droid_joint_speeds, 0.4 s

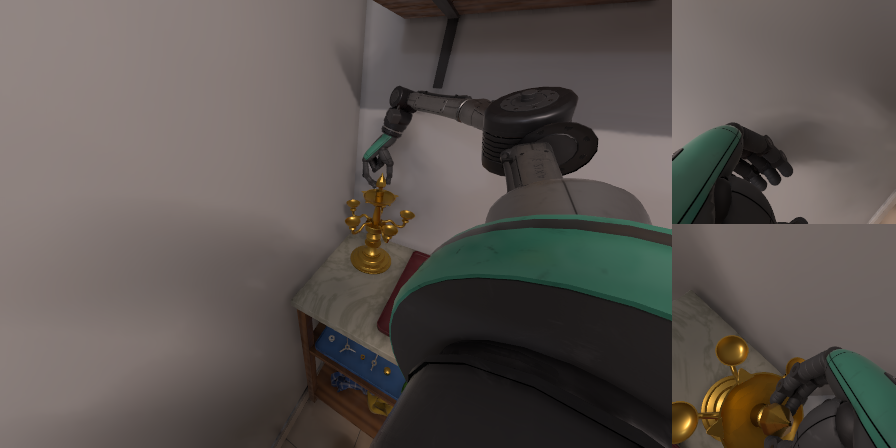R joints -38 112 26 52 128 -82 -49, 412 -615 320, -35 -7 -93, 85 39 -35, 24, tips 13 26 124, 24 66 126, 6 64 125, -10 42 56, -22 42 51. L joints -41 12 0 132 3 -54 6, 268 229 -13, -3 4 -100, -100 5 4, 39, tips 15 -20 124, 21 -74 125, 4 -74 126, -12 -75 122, -28 -76 109. Torso joints 377. Base. Head -46 34. Camera 71 -65 603, 57 -59 -57, -72 -70 1

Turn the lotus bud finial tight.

[0.92, -0.28, -0.57, 0.62, -0.85, 0.26, 2.31, 0.91, 0.000, 0.000, 0.000, 0.000, 0.000, 0.000, 0.000, 0.000, 0.000, -0.002, 0.002, -0.001, 0.000, 0.000, 0.000, 0.00, 0.00, 0.00, 0.00, 0.00, 0.00, 0.00, 0.59, 0.000, 0.000, 0.000, 0.000, 0.000, 0.000, 0.000, 0.000, 0.000, 0.000, 0.000, 0.000, 0.000, 0.000, 0.000, 0.000, 0.000, 0.000, 0.000, 0.00, 0.00]
